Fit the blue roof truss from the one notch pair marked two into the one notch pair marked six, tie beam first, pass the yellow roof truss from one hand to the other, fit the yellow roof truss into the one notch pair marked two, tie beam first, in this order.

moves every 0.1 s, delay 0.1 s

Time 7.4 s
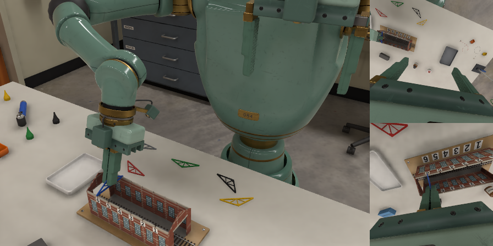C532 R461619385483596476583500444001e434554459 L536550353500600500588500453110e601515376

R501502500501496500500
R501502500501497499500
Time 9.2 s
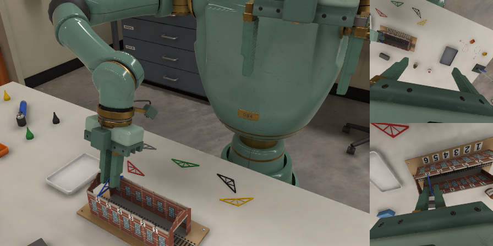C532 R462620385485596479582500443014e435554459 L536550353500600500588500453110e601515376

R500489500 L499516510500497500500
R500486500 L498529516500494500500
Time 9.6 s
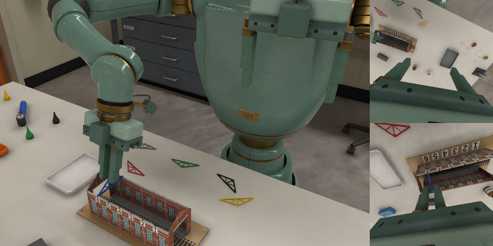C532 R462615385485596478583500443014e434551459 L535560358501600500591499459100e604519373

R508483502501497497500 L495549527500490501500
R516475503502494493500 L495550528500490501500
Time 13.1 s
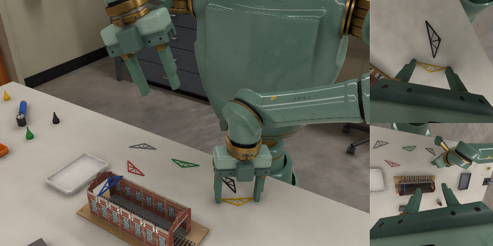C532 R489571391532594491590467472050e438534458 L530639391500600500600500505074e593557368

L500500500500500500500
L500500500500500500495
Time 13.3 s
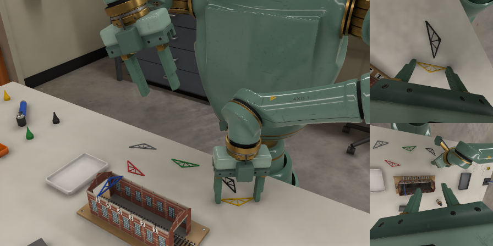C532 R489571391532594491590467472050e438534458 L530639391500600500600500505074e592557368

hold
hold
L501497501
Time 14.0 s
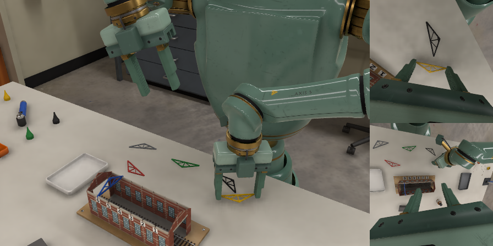C532 R489571391532594491590467472050e438534458 L530634391499600500600501505074e593553367

L493490500497508506500
L487489498493514512500
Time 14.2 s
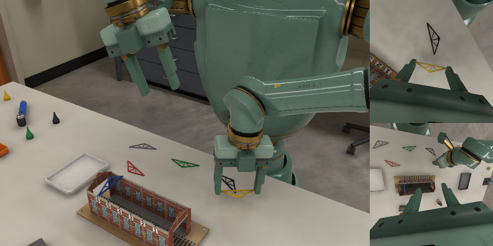C532 R489571391532594491590467472050e438534458 L528631391495600498600505499074e594553367

L482485497490520517500
L479482497489523519500
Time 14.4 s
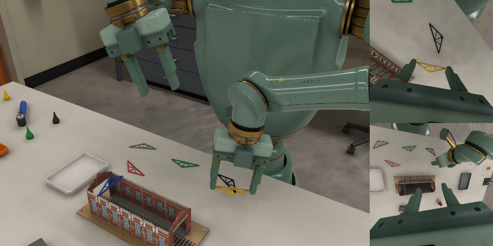C532 R489571391532594491590467472050e438534458 L524628390482598492597517483074e598554367

L478480497488524520500
L478479498488524521500
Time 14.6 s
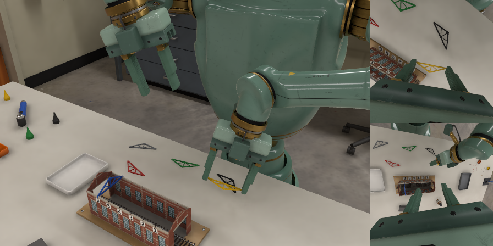C532 R489571391532594491590467472050e438534458 L519624389466593489589528464074e602555366

L478479499488524522500
L479479499488524521500
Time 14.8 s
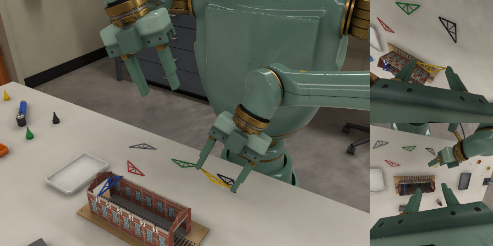C532 R489571391532594491590467472050e438534458 L515619389449585488575537446074e607558367

L479478500488525521500
R501501500 L479478500488525522500
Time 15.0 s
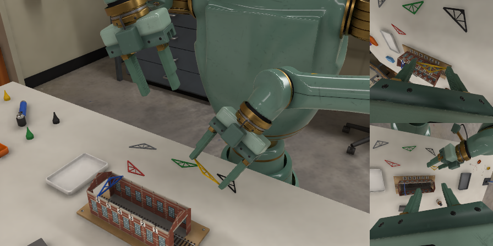C532 R489571391532594491590467472050e438534458 L510615389435576492557542429074e612561367

R502504500 L479478501489524522500
R504511500500499500500 L480478501489524521500
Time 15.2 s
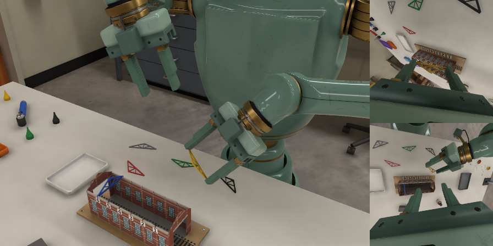C532 R490572391532594491590467472050e438534457 L504609389421561502530542415074e615563368

R507519499 L481478502488525521500
R509525498 L482479502489524520500
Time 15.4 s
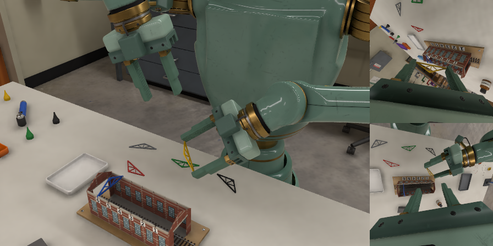C532 R491576390532594492590467473050e438537456 L501605389415552510513538409074e616562367

R510526498500500499500 L484480502490521519500
R508521499 L488484501492516515500
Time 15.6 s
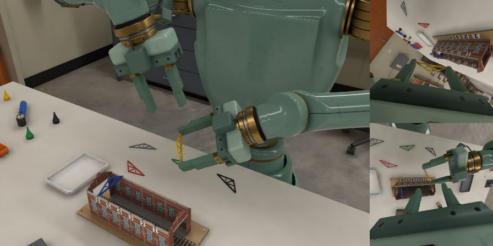C532 R493582390533594492590466473050e438540455 L497601390411540521492532406074e613556367

R505513500 L493490500495510509500
R503505500 L498495500497505504500
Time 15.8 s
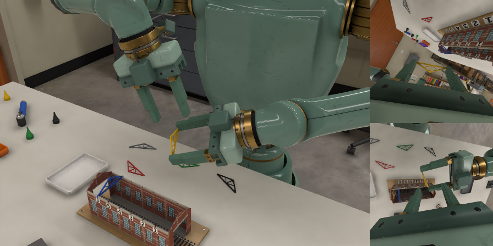C532 R494585389533594492590466472050e438542455 L495599390410534527482527405074e610549366

L500498500
hold
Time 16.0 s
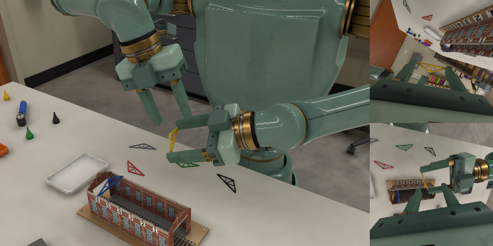C532 R495586389533594492590466473050e438542454 L495598390410533528480525405074e609548366

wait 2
R500500501
hold
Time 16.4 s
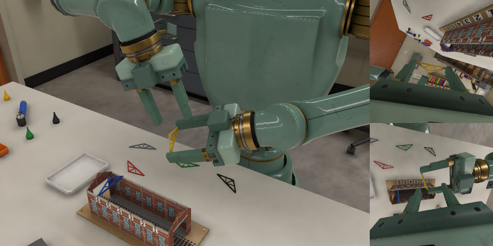C532 R494586389533594492590466472050e438542455 L495598390410534528480526405074e609548366

L500499501
hold
L500499501
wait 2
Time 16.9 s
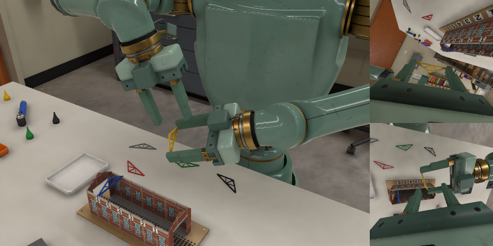C532 R494586389533594492590466472050e438542455 L495598390410534528480526405074e609548366

R499502501500500500466
R497505501
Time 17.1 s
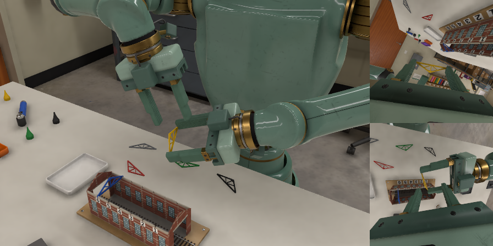C532 R494586389533594492590466472036e438543455 L495598390410534528480526405074e609548366

R495509502500500501500
R495513503501500501500
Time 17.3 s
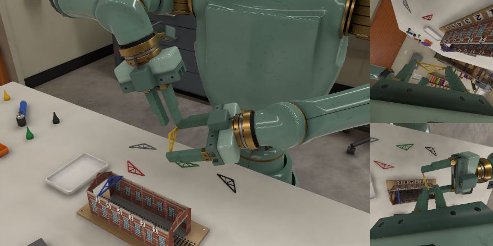C532 R493588390533594492590466472016e437544455 L495598390410534528480526405074e609548366

R497514502
R499514501500501501500
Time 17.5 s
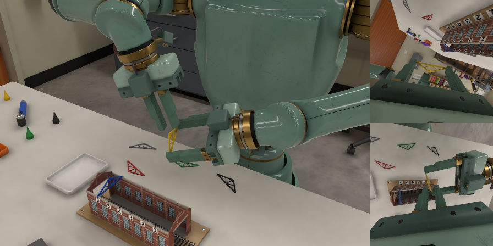C532 R492591390532594493590467472016e437545455 L495598390410534528480526405074e609548366

R502514500
R504513500500500500500
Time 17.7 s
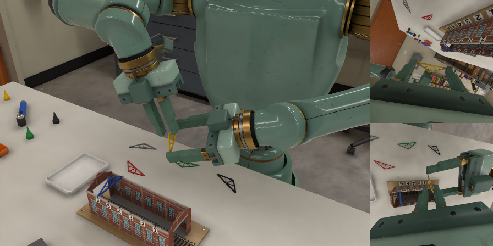C532 R492595390532595492590468471016e437547455 L495598390410534528480526405074e609548366

R504509500
R502505500
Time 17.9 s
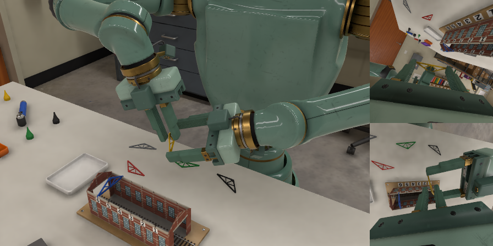C532 R493597390532595493590467472016e437548455 L495598390410534528480526405074e609548366

R501502501
hold
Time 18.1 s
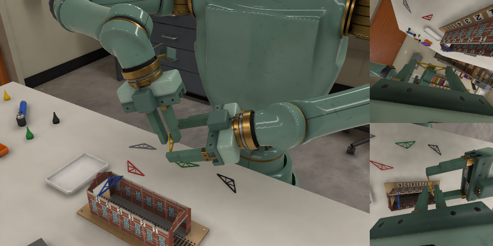C532 R493598390532595492590467472016e437549455 L495598390410534528480526405074e609548366

hold
R500500500500500500484
hold
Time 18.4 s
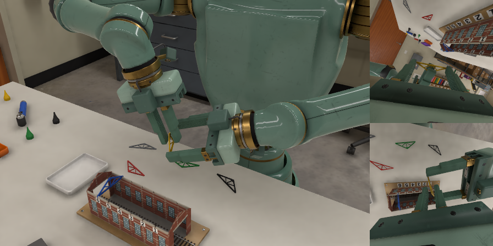C532 R493598390532595492590467472016e437549455 L495598390410534528480526405074e609548366

R501499501
hold
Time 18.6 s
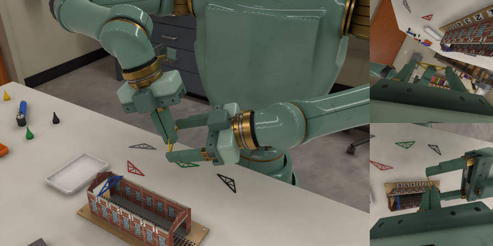C532 R493598390532594493590467472001e437549455 L495598390410533528480526405074e609548366

hold
hold
L500500500500500500526
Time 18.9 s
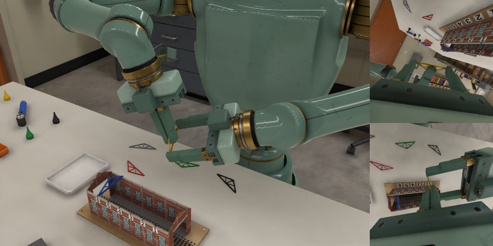C532 R493598390532594492590467472001e437549455 L495598390410533528480526405074e609548366

hold
hold
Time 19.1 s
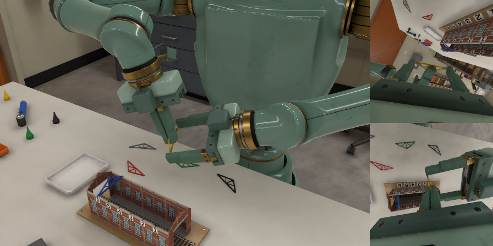C532 R494598390532594493590467472001e437549455 L495598390410533528480526405100e609548366

hold
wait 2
R500499500 L506497499
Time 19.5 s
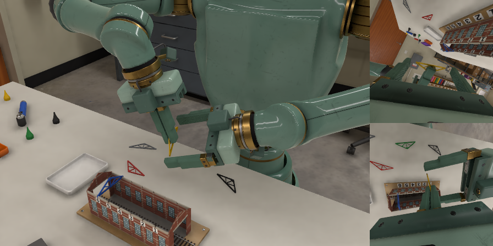C532 R493598390532595493590467472001e437549455 L495598390410533528480526405100e609548366

R499497501 L512495497
R498492501 L518493495
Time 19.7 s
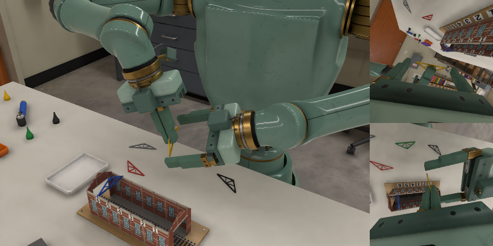C532 R493597390532595493590467472001e437548455 L497598390410533528480526405100e611547366

R497489501 L520492495
R496490500500501501500 L516494496
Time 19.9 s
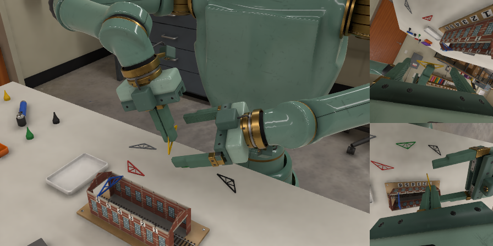C532 R493595390532594493590467472001e437547455 L501596388410533528480525405100e615543367

R496494498500502502500 L511496497
R494502489498505506500 L514495496
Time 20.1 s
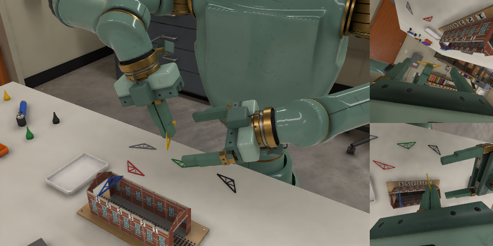C532 R492594390531595492590468471001e437546455 L504595387410533528480526405100e617541368

R491510478497510512500 L518493495
R489520468496515518500 L521491495
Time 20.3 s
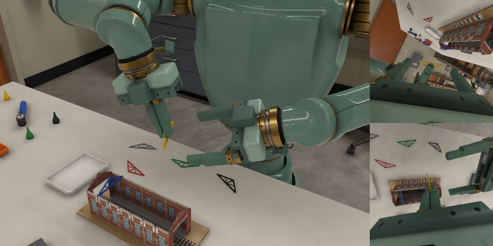C532 R490595387525596489590473467001e440545452 L507594386410533528480526405100e620538369

R489529463494517521500 L520492494
R490532465494516520500 L515494495
